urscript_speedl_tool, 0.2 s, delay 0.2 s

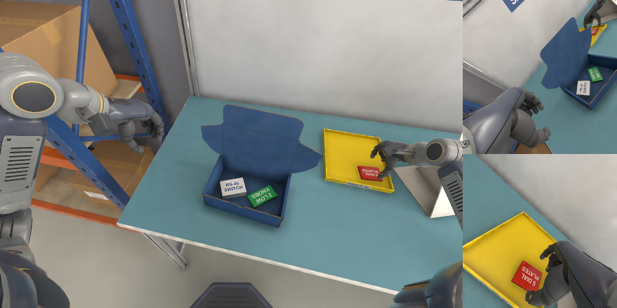R 496 573 402, 0 100 0, 13 0 99, 48, tips 15 4 124, 15 90 126, 6 44 74, -10 40 66, -21 39 60. L -197 365 324, 0 100 0, -57 0 -82, 36, tips 15 -21 124, 21 -73 125, 4 -72 125, -13 -73 121, -27 -74 109. Base. Head 0 52. Camera 1534, 0 79 62, 100 0 0

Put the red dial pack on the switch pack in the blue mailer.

speedl(in_tool([0.000, -0.001, 0.065, 0.00, 0.00, 0.00]), a=5) # right
rq_move(130) # right
set_thumb([0.000, 0.000, 0.000]) # right
set_index([0.000, 0.000, 0.000]) # right
set_middle([0.000, 0.000, 0.000]) # right
set_ring([0.000, 0.000, 0.000]) # right
set_little([0.000, 0.000, 0.000]) # right
speedl(in_tool([0.000, 0.000, 0.000, 0.00, 0.00, 0.00]), a=5) # left
rq_move(157) # left
set_thumb([0.000, 0.000, 0.000]) # left
set_index([0.000, 0.000, 0.000]) # left
set_middle([0.000, 0.000, 0.000]) # left
set_ring([0.000, 0.000, 0.000]) # left
set_little([0.000, 0.000, 0.000]) # left
set_base([0.000, 0.000, 0.00])
set_head([0.00, 0.00])
